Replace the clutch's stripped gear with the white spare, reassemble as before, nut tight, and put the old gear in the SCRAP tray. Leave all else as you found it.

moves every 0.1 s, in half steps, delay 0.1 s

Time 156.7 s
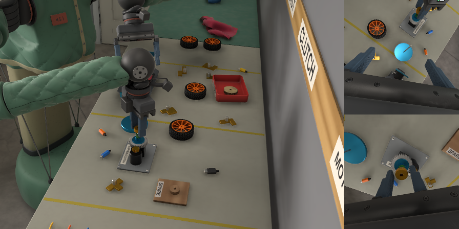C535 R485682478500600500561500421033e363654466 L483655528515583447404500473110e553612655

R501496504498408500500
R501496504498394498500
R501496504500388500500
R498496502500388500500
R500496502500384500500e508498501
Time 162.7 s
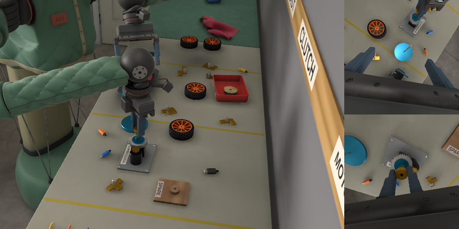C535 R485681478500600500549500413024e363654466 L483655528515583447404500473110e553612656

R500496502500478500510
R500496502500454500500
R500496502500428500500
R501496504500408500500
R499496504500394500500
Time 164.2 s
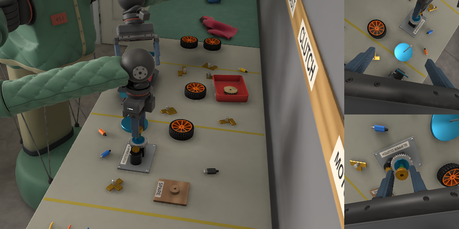C535 R485681478500600500510500599034e362651466 L483655528515583447404500473110e553612656

R501498504500386500500
R498498502500386500500
R498496502500386500500
R498496502500386500500e510494500
R501496504500386500500
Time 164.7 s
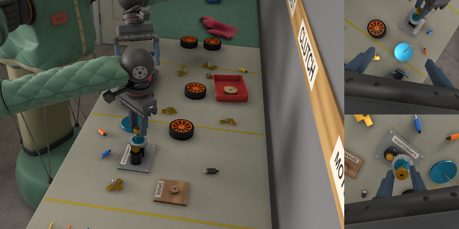C535 R485682478500600500421500561034e362650465 L483655528515583447404500473110e553612656

R500496502500384500500
R501496504500386500500
R498496502500386500500
R498496502500386500500
R500496502500386500500
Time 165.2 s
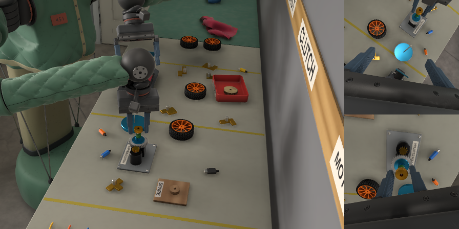C535 R485681478500600500407500463034e362650465 L483655528515583447404500473110e553612656

R501496504500386500500e508498501
R501496504500390500500
R498496502498398500500
R501498504500416500500
R500496502500442500486
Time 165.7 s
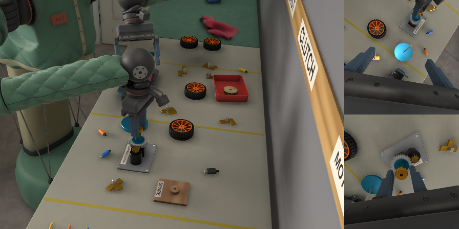C535 R485682478500600500474500403034e362649465 L483655528515583447404500473110e553612656

R500496502500488500500
R498496502500532500500
R498498502500570500500
R498498502500592500500
R498498502500608500495e508502501
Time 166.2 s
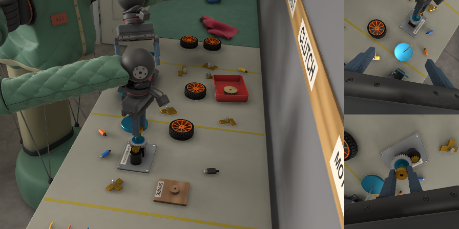C535 R485681478500600500445500417024e362649465 L483655528515583447404500473110e553612656

R498498502500612500500
R498498502500614500500
R499498504500616500500
R501498504500614500500
R501498504500614500500
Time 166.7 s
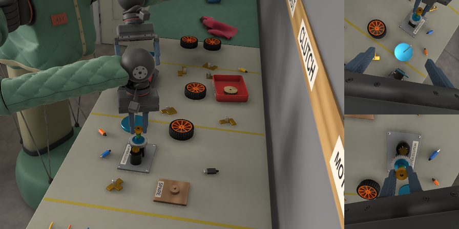C535 R485682478500600500400500503024e362650465 L483655528515583447404500473110e553612656

R501496504500616500500
R500496502500618500500
R500496502500614500500e506506501
R500496502500616500500
R500496502500614500500
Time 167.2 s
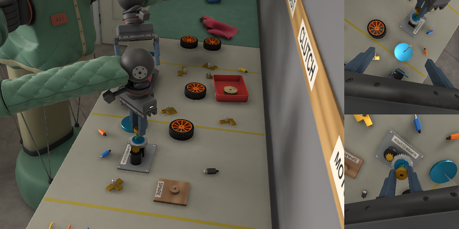C535 R485682478500600500452500588024e362651465 L483655528515583447404500473110e553612656

R500496502500614500500
R500496502500616500500
R500496502500614500500e508502501
R500496502500616500500
R500496502500614500500
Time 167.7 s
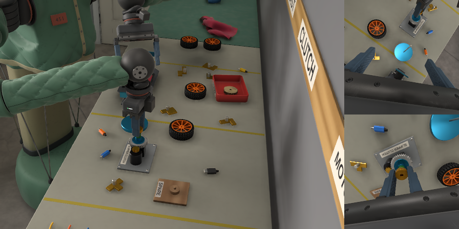C535 R485682478500600500550500587024e362651466 L483655528515583447404500473110e553612656

R500496502500614500500
R500496502500616500500
R500496502500616500500
R500496502500616500500
R500496502500614500500
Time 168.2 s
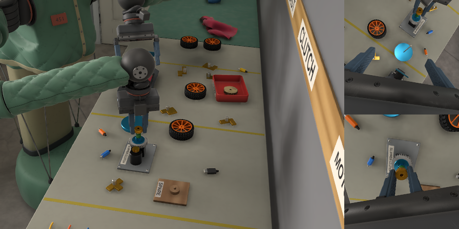C535 R485682478500600500600500503024e363653466 L483655528515583447404500473110e553612656

R500496502500616500500
R500496502500612500500e506504501
R500496502500604500500
R498496502500582500500
R498496502500562500500
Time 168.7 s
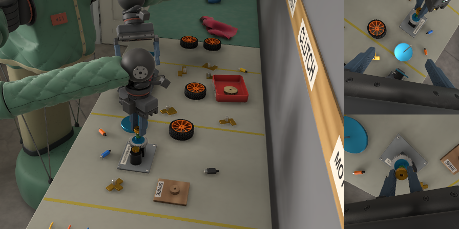C535 R485682478500600500562500421024e363653466 L483655528515583447404500473110e553612656

R498496502500534500500
hold
hold
hold
R498496502500478500510
R498496502500454500500
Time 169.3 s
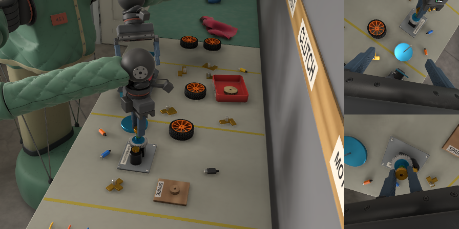C535 R485682478500600500550500413024e363654466 L483655528515583447404500473110e553612656

R498496502500428500500
R500496502500408500500
R501498504500394500500
R501498504500386500500
R501496504500386498500e508498501
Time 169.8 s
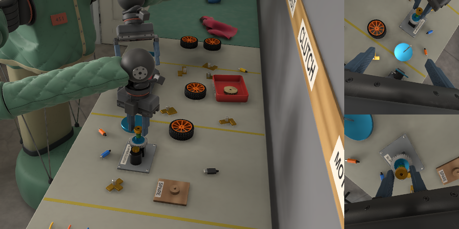C535 R485682478500600500596500472034e363653466 L483655528515583447404500473110e553612656

R500496502500386498500
R498496502498386500500
R498496502498386500500
R501496504500386500500
R500496502500388500500e508498501
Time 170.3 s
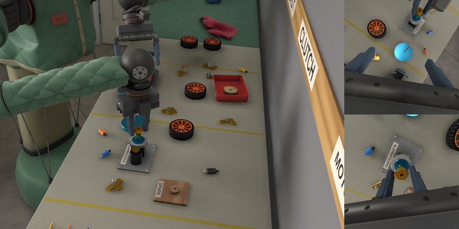C535 R485682478500600500574500567034e362652466 L483655528515583447404500473110e553612656

R500496502500384500500
R498494502500384500500
R499496504500384500500
R499496504500386500500
R500498502500386500500
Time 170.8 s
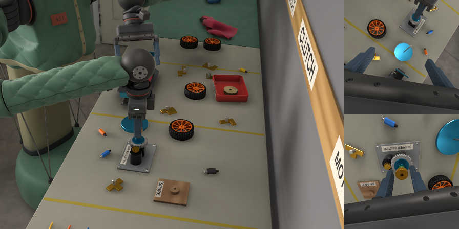C535 R485682478500600500490500600034e362651466 L483655528515583447404500473110e553612656

R500498502500386500500e510494500
R500496502500386500500
R498494502498384498500
R499496504500384498500
R499496504500384500500
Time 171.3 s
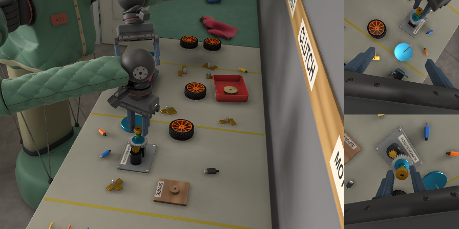C535 R485682478500600500406500533034e361650465 L483655528515583447404500473110e553612656

R500496502500386500500
R500496502498386500500
R501498504498386500500
R501496504500384500500e508500501
R500496502500390500500
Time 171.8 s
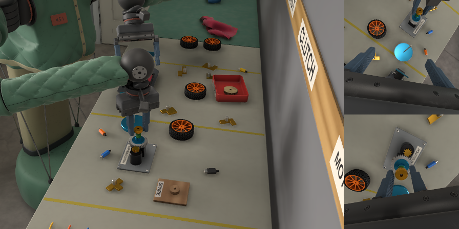C535 R485682478500600500423500436034e362649465 L483655528515583447404500473110e553612656

R498496502498400500500
R499498504498416500500
R501496504500442502486
R500496502500486500500
R500496502500530500500
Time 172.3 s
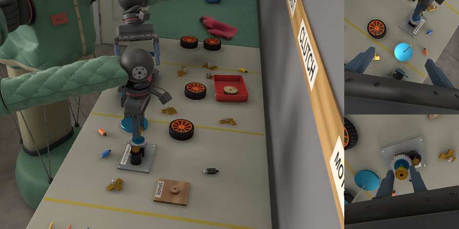C535 R485682478500600500484500401025e362649465 L483655528515583447404500473110e553612656

R498496502500570500500
R498496502500594500500e508500501
R498496502500606500495
R498496502500614500500
R499496504500614500500
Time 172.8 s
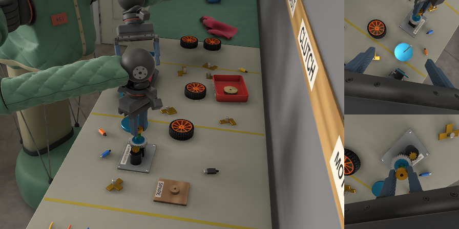C535 R485682478500600500423500436024e362649465 L483655528515583447404500473110e553612656

R499496504500614500500
R501496504500616500500
R501496504500616500500
R501496504500614500500
R500496502500616500500e506506501
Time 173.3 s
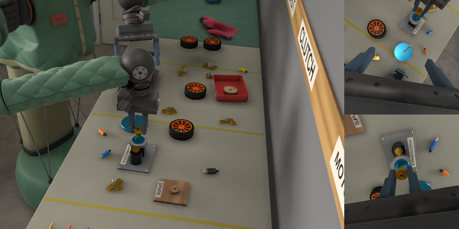C535 R485682478500600500406500533024e362651465 L483655528515583447404500473110e553612656

R500496502500616500500
R500496502500614498500
R500496502500614498500
R500496502500616500500
R500496502500614500500e508502501
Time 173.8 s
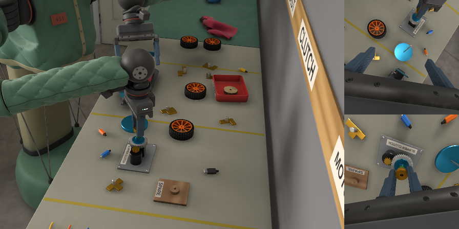C535 R485682478500600500480500598024e362652466 L483655528515583447404500473110e553612656

R500496502500618500500
R500496502500616500500
R500496502500616500500
R500496502500614500500
R500496502500614500500
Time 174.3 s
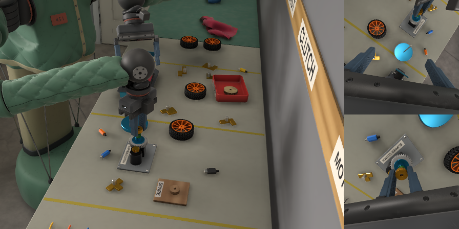C535 R485682478500600500574500568024e362652466 L483655528515583447404500473110e553612656

R500496502500616498500
R500496502500614498500
R500496502500618498500
R500496502500616498500e506504501
R500496502500610498500
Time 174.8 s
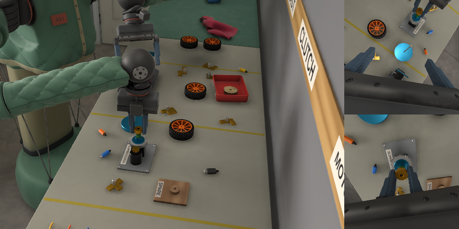C535 R485682478500600500596500471024e363653466 L483655528515583447404500473110e553612656

R500496502500602498500
R500496502500584498500
R498496502498562498500
R498496502498534498500
hold
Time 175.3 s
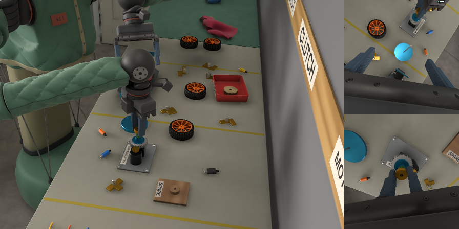C535 R485682478500600500551500414024e363654466 L483655528515583447404500473110e553612656

hold
hold
R498496502498478500510
R498496502498454500509
R498496502500426498500
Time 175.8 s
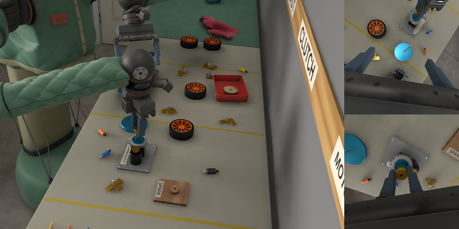C535 R485682478500600500561500421024e363654466 L483655528515583447404500473110e553612656

R498496502500408498500
R498496502498392500500
R498496502498386500500
R500496502500386498500e510492500
R500498502500384498500
